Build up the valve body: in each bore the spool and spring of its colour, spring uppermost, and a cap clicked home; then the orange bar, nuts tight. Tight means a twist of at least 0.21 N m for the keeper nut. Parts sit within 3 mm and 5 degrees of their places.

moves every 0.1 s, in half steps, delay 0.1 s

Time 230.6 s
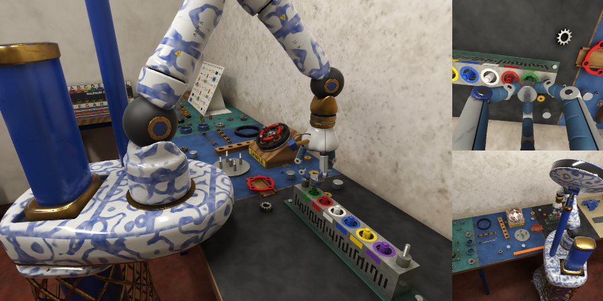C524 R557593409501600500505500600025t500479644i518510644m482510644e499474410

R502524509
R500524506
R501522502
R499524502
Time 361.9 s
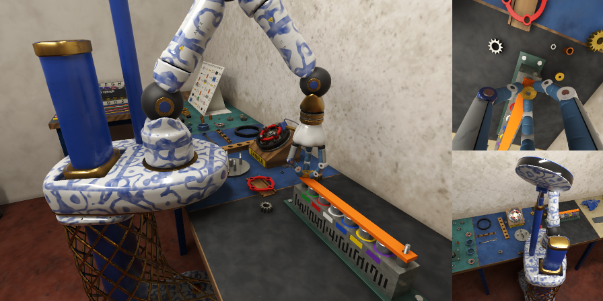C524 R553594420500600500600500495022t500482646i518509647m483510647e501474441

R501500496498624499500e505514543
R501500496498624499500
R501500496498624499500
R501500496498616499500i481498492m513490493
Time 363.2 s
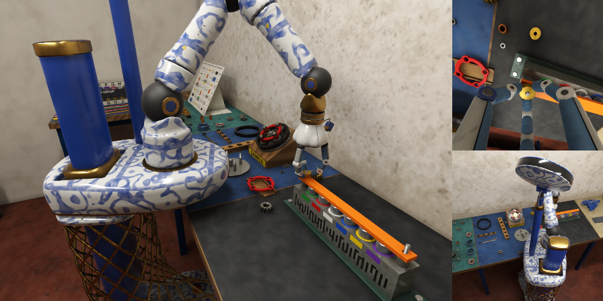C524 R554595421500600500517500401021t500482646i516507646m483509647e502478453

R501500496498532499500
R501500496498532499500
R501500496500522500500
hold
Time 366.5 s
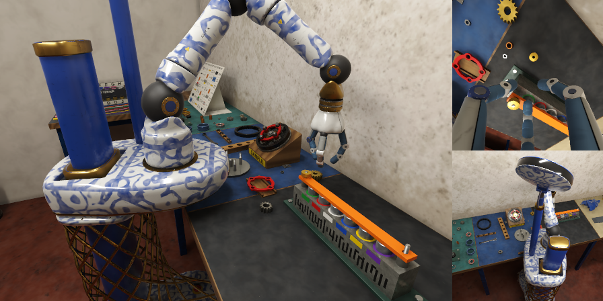C524 R568589428500600500553500415040t500472646i524514647m476514646e506481454

R524524513502458499500
R524528513501456498500
R522532512501452498500
R516534509500454500500
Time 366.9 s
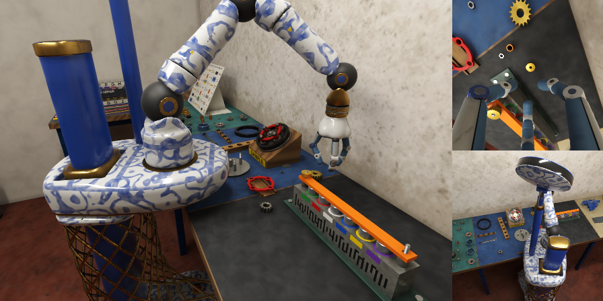C524 R574595432500600500581500441040t500472646i524514647m476514646e512486451

R507536504502456501500
R501548502502444501500e522520489
R500560500501432498500
R500556500501438498500
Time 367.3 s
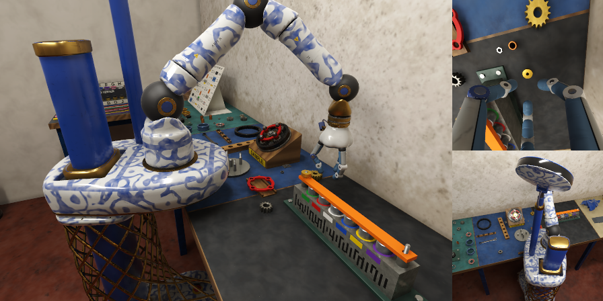C524 R576604433500600500597500476040t500472646i524514647m476514646e517491449

R500538500500454500500
R500518500500476500500
R500506500
hold
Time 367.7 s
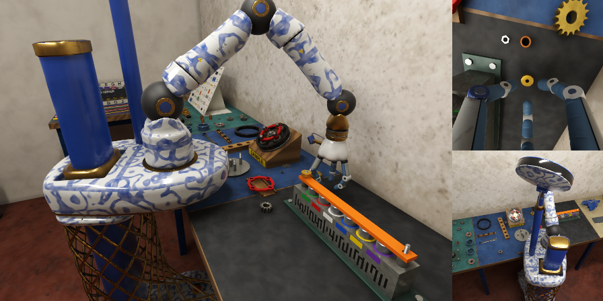C524 R576611433500600500600500504040t500472646i524514647m476514646e520493447

hold
hold
R498516499
R496532501
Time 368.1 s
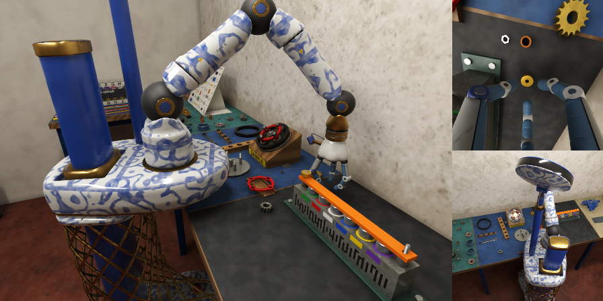C524 R576613433500600500600500503040t500472646i524514647m476514646e520493447

R498544501
R498542499t500502500i497499500m502498500
R498536499i497498499m503498499
R500526500t500505498i492496497m507496497
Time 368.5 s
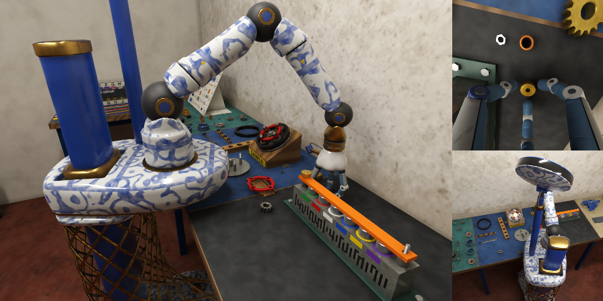C524 R576620433500600500600500503038t500473646i523513647m477514646e523497447

R500514500t500500501i499500500m501500500
Rt500503499i496498499m503498499
Rt500505499i494496498m506496498
Ri494496498m506496498
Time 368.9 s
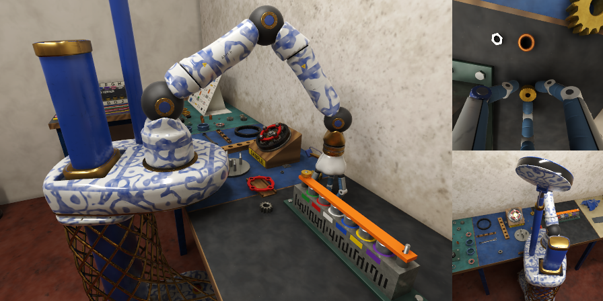C524 R576623433500600500600500503030t500475646i519511645m480512645e525500446

Rt500506498i493496497m507496497
Ri493497497m507497497
hold
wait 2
R500476500t500507497i489495495m511495495
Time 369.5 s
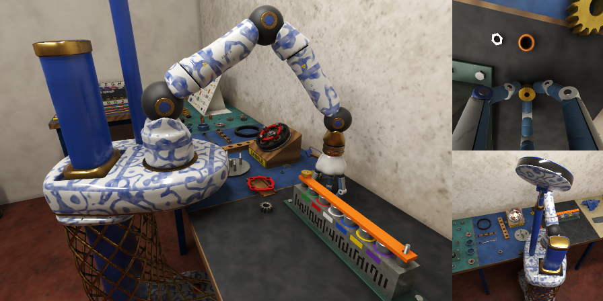C524 R576623433500600500600500503024t500479645i517509645m483509644e524499446

R500448500t500508497i488494494m512494495
R500416500
R500402500500496500500
R501410498499482502500m512494494
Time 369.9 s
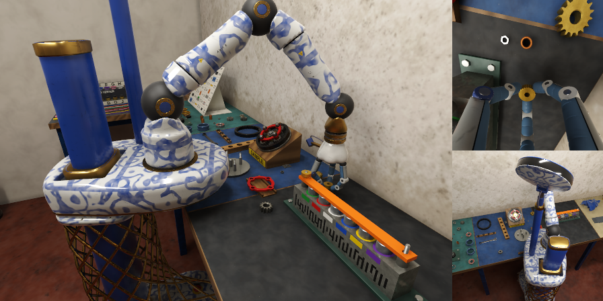C524 R576608433501600500600499504023t500480645i517509645m483509645e518490446

R501428498501470502500
R502452492502470501500
R502468484500474500500e490486491
R504474455499460502500
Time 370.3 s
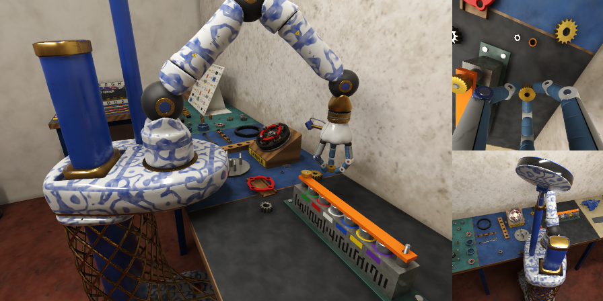C524 R576597431500600500597500524023t500480645i517509645m483509645e513484443

R508472425500442500500
R508470394502424501500
R508470378502414501500
R510470372500408500500
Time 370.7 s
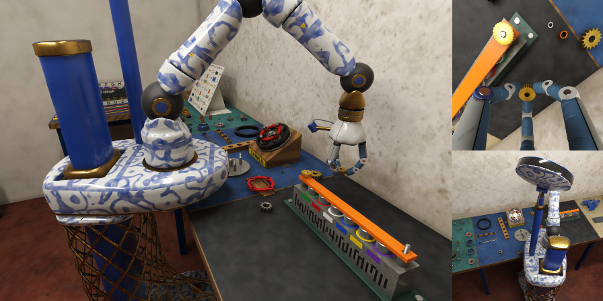C524 R577590411500600500573500569023t500480645i517509645m483509645e513483430

R511470370501406498500
R511470370501406498500e501512421
R511472370500406500500
R510472372500406500500
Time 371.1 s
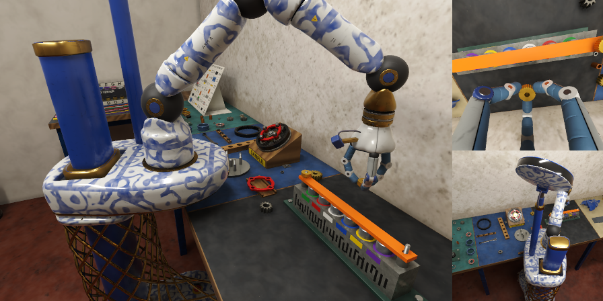C524 R579585387500600500522500598023t500480645i517509645m483509645e513484416

R511472370501406498500
R509472374501408498500
R509478384501414498500
R507494405499428498500
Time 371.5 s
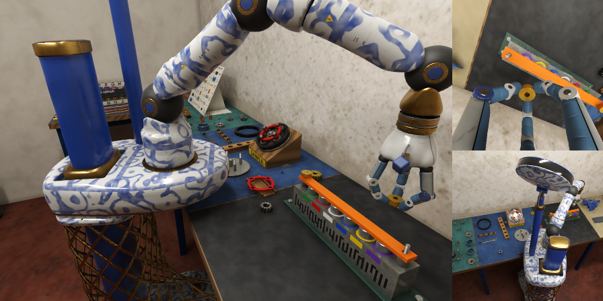C524 R581579358500600501451499587023t500480645i517509645m483509645e514493395

R505512429499446498500
R503524459498466499500i487495494m512495494
R502530484500484500500
R501520498
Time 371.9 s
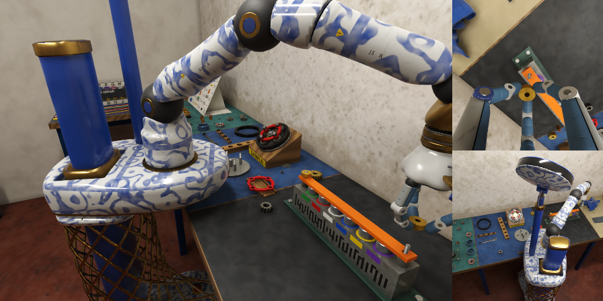C524 R582583348499600500429499570023t500480645i517509645m483509645e515500388

hold
R499500502
hold
R500500500
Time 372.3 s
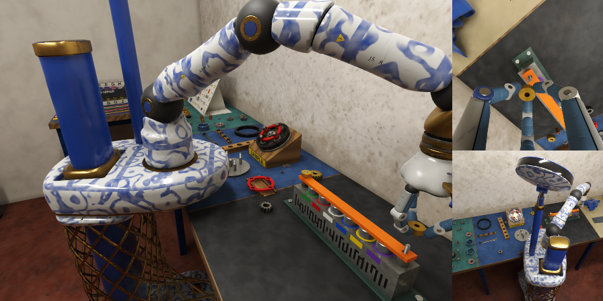C524 R582584348500600500429500570023t500480645i517509645m483509645e515500388

hold
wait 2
R496510499
R492520498
R491524495
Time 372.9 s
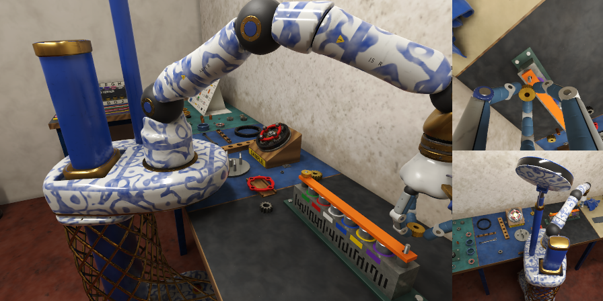C524 R581586347500600500429500570023t500480645i517509645m483509645e515500388

R493520496
R495518496
R498516499
R499514502
